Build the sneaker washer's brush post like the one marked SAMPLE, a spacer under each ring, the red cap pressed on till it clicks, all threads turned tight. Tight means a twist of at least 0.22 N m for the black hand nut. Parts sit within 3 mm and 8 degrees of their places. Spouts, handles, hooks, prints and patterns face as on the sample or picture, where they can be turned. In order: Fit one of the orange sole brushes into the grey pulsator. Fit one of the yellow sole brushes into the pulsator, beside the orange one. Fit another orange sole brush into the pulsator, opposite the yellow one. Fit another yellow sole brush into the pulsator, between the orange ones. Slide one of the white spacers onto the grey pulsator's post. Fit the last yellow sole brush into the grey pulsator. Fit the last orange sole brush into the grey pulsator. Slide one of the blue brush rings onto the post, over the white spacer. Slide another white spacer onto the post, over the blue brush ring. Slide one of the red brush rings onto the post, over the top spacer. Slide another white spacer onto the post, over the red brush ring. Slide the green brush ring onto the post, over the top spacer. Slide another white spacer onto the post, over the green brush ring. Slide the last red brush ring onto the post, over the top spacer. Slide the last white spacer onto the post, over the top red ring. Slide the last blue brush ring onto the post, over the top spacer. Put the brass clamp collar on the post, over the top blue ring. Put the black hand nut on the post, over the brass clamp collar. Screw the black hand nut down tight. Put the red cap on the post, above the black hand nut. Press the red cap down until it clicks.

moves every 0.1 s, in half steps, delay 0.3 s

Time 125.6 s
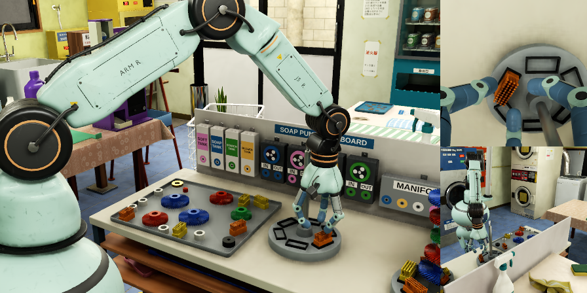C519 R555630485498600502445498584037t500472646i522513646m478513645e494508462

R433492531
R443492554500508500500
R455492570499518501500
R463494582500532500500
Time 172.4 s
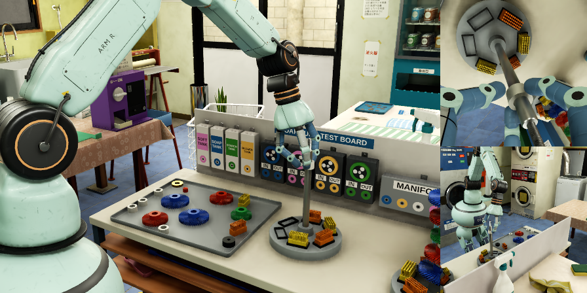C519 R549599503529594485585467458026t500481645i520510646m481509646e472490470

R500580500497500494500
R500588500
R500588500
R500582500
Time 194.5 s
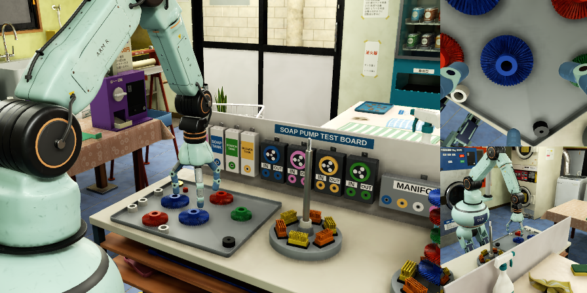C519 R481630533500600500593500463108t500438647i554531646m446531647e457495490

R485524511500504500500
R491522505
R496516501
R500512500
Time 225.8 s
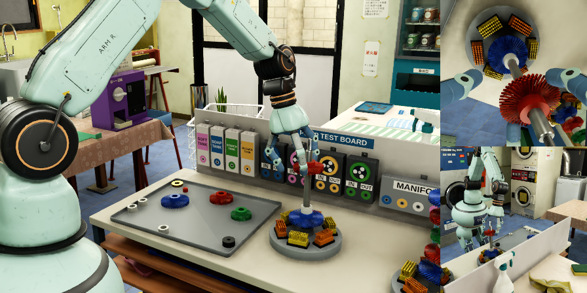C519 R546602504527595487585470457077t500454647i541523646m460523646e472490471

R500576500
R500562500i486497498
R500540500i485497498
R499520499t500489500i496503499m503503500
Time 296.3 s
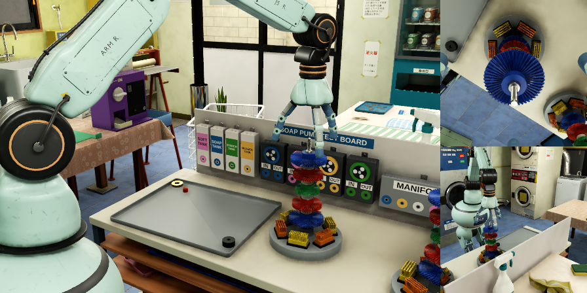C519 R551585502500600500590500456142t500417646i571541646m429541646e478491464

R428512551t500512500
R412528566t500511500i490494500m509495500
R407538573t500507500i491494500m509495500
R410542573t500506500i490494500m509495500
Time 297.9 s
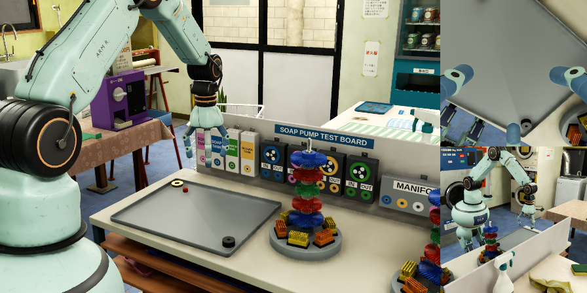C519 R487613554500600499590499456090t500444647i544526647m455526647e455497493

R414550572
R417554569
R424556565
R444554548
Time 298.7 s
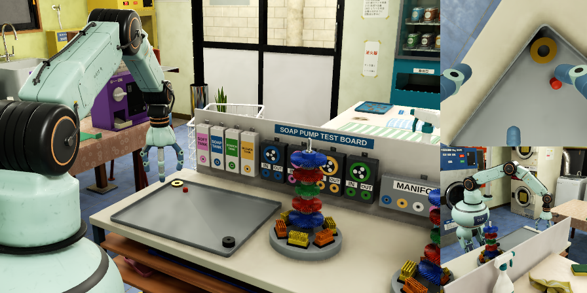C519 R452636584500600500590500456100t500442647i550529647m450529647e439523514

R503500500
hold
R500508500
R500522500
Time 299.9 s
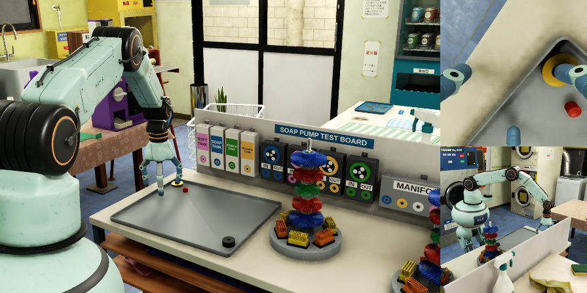C519 R451647585500600501590500457100t500442647i550529647m450529647e439531517

R495500464
R492500459
R492500459
R493500463
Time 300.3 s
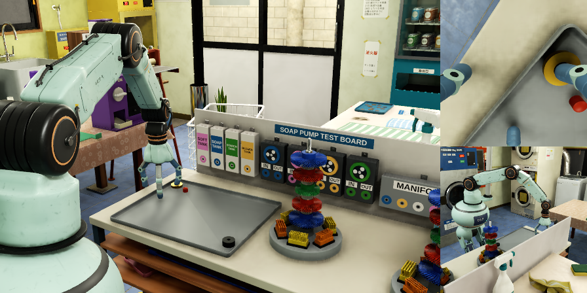C519 R451648582500600501590500457100t500442647i550529647m450529647e439528516

R496500471
R495500480
R498496489
R499492496
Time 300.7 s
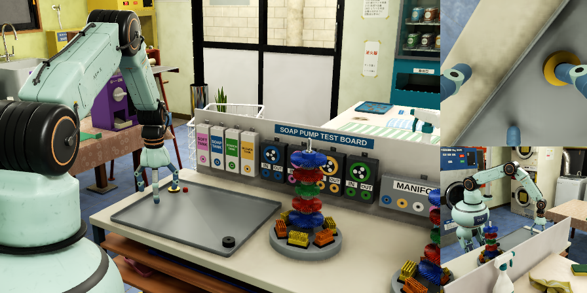C519 R449648573500600501590500457100t500442647i550529647m450529647e439521513

R499486499
R500476500
R500470500
R500472500
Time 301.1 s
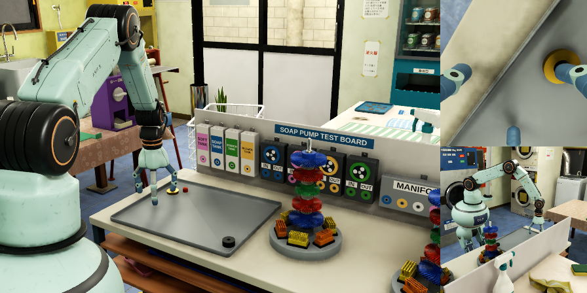C519 R448647570500600501590500457100t500442647i550529647m450529647e439519512

R500482500
R500492500
hold
hold
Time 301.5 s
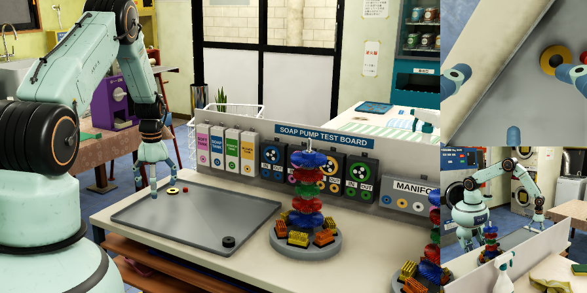C519 R448641570500600501590500457100t500442647i550529647m450529647e439515510

R507500505t500513500i490494500m509495500
R514498509500498500500
R515496511500492500500i490494499m509495499
R514496512500484500500t500507497i490494493m510494494
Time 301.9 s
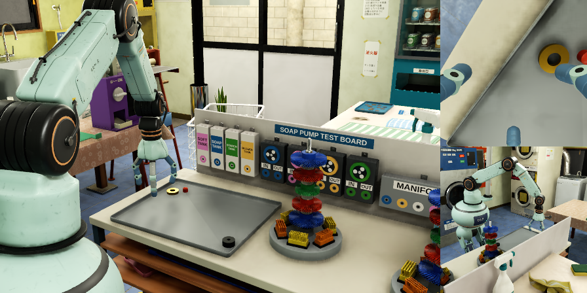C519 R448640570500600501590500457100t500442647i550529647m450529647e439514510

R512496511500478500500t500510491i490494489m510494491
R512496511500472500500t500511488i490494488m511493487
R514498509500468500500t500509490i496498494m504498494
R512498508500466500500t500502497i497499496m504498495
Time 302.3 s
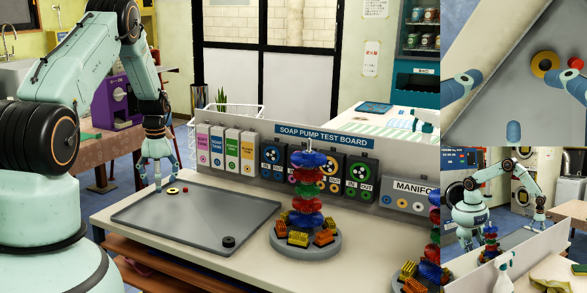C519 R451640572500600500593500462072t500455646i537521645m461522645e440516511

R510498508500464500500
R510498508500464500500t500499501
R511498509500464500500t500502497
R511498509500466500500t500502499i498498499m502499498
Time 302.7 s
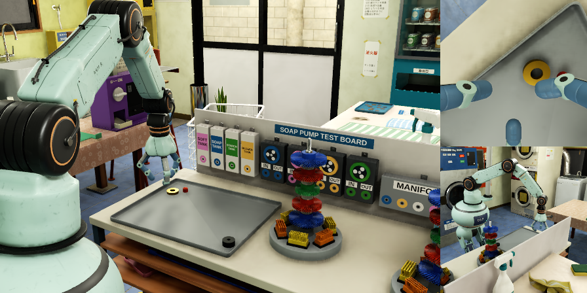C519 R454639574500600500599500485050t500467635i528516634m471517635e441517511

R511498509500466500500t500504499i494496497m506497497
R510498508500468500500t500501499i501500500m499500500
R510498508500472500500m498501501
R510498508500476500500
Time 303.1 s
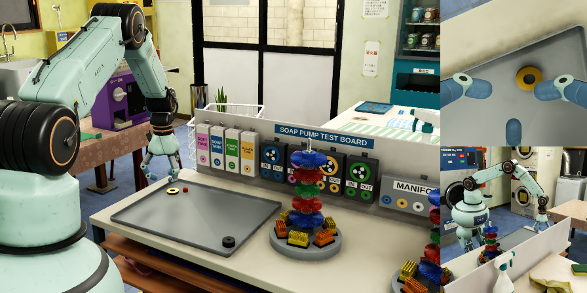C519 R456638576500600500599500513047t500468634i527516632m473516633e442518511

R511498506500480500500
R511498506500484500500
R510498508
R505498506500498500500
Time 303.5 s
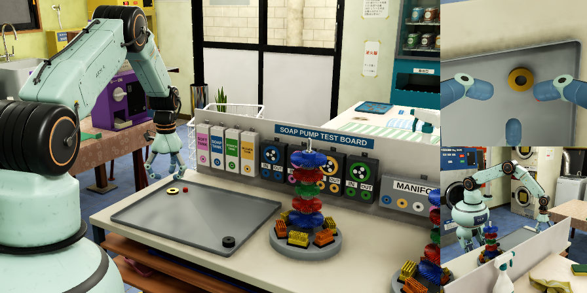C519 R458638578500600500595500532046t500469633i526515632m474515632e443520512

R503498503
R501500501
hold
hold
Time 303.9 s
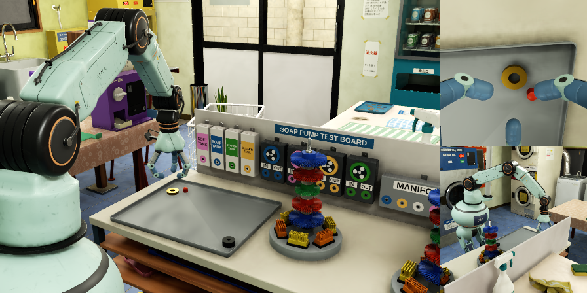C519 R460637579500600500591500541047t500469633i527516632m473516632e444521512

R500526500
R500552500
R500560500
R500550500
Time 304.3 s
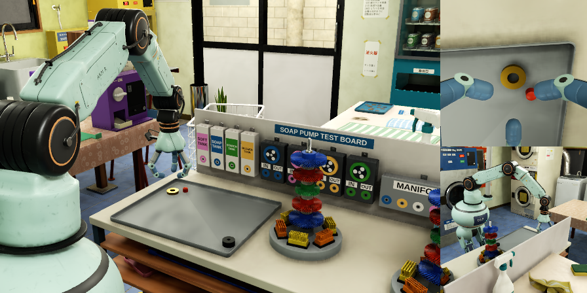C519 R461638579500600500591500541047t500469633i527516632m473516632e444521512

R500538500
R500526500
R500514500
hold
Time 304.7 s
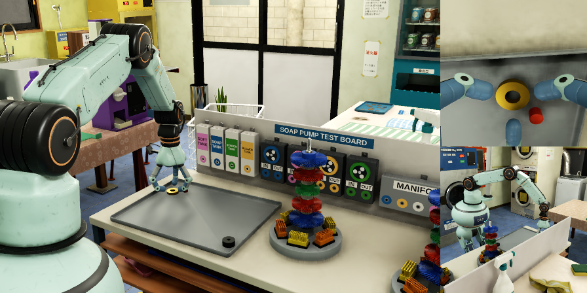C519 R461649579500600500591500541047t500469633i527516632m473516632e445530515

hold
Rt500510500i491495501m509495501
Rt500501500i498499500m502499500
Rt500503498i494497498m506497498
Rt500502498i496498498m504498498
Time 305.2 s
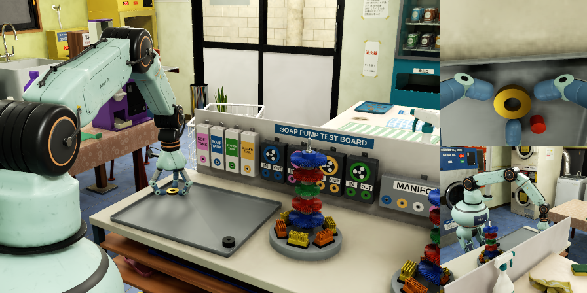C519 R461652579500600500591500541047t500469633i527516632m473515632e445532516

R500492500
R500474500m503498499
R501452499i497498499m503498499
R504432496499502499500
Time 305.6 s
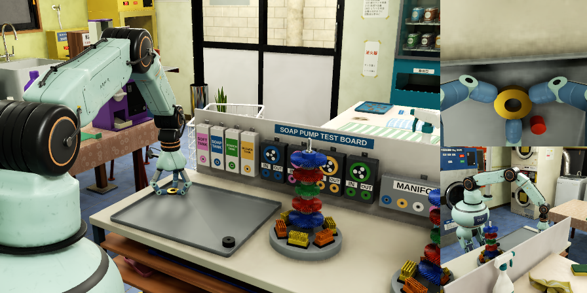C519 R461653579500600500591500541035t500474631i522513631m478512631e445532516

R522418483500508500500
R548418457499514501500
R570426440499518501500
R580436433500520500500
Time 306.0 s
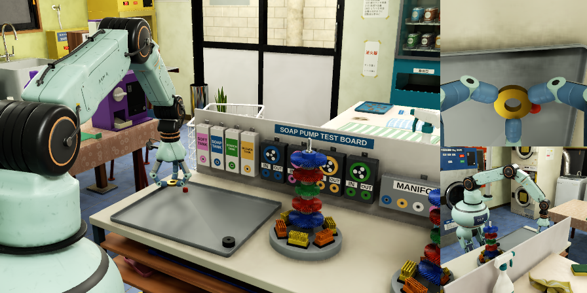C519 R461643579501600500591500541034t500474632i521512631m479512632e445525513

R583440431500522500500
R583442431497524500500
R586440428497526500500
R584442429499526499500
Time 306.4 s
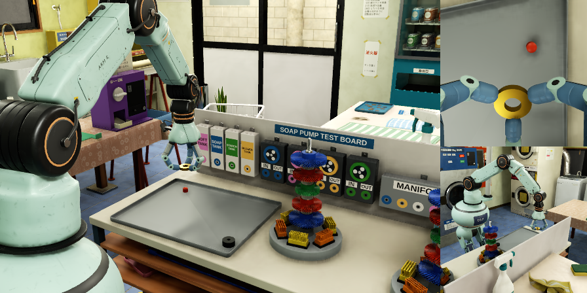C519 R475626567500600500596500528034t500474632i521512631m479512632e451508503

R583442431499528499500
R583440431499530501500
R584440429499530501500
R584444429499528499500
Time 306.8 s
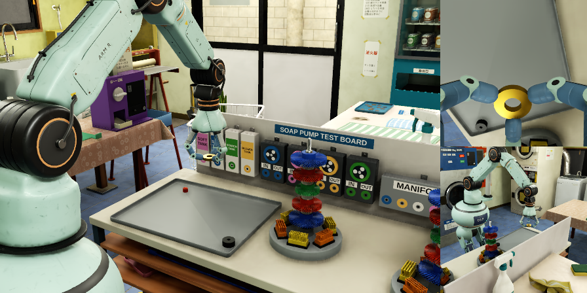C519 R494613551500600500600500510034t500474632i521512631m479512632e458497491

R586442428499528499500
R584444429499526499500
R586446431499524499500
R587450430500524500500
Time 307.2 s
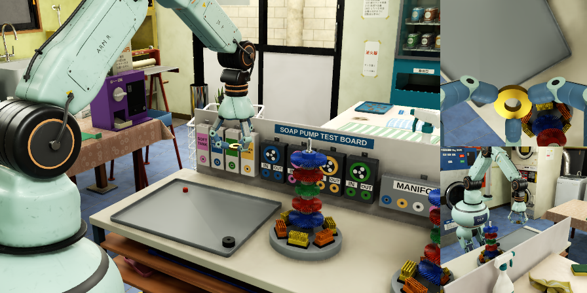C519 R512600535500600500599500487034t500474632i521512631m479512632e464490480

R583454431500522500500
R575462437499516499500
R565470447497512500500
R556480455497510500500
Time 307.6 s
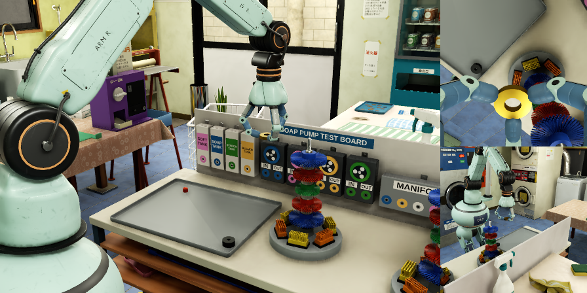C519 R531588519500600500595500468034t500474632i521512631m479512632e469487471

R546488461500508500500
R537494469
R525498480499502499500
R510500491499502499500
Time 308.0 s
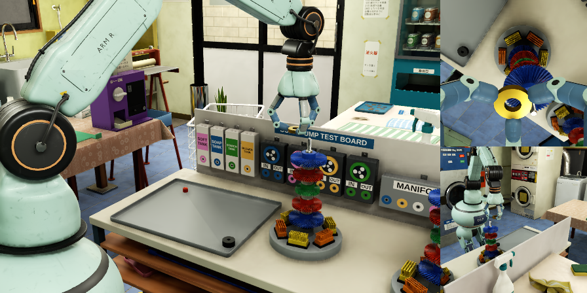C519 R544581508499600500591500459034t500474632i521512631m479512632e475489465

hold
hold
hold
R499514501
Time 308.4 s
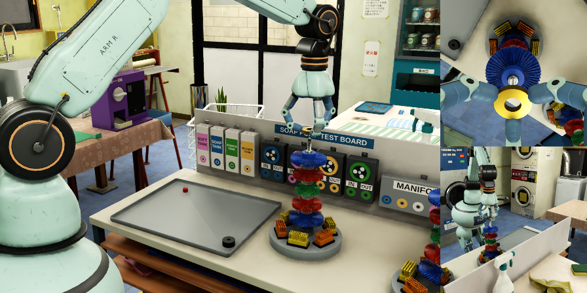C519 R552580502500600500590500456034t500474632i521512631m479512632e478490464

R500528500m504499499
R500536500
R500540500
R500534500
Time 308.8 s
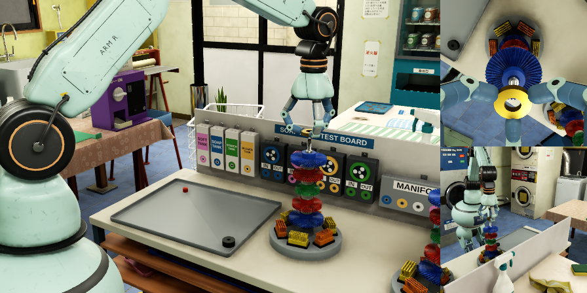C519 R551582502500600500590500456034t500474632i521512631m479512632e478490464

R500524500m503499498
R500516500
R500512500i497499499
Rt500501500i499500500m501500500
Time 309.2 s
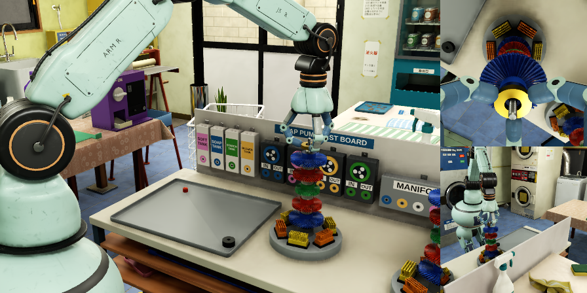C519 R551590502500600500590500456034t500474632i521512632m479512632e480493465

R500502500t500499500i501500500m499501501
Rt500496500i503501500m497502500
Rt500494501i504502500m496502500
Rt500496500
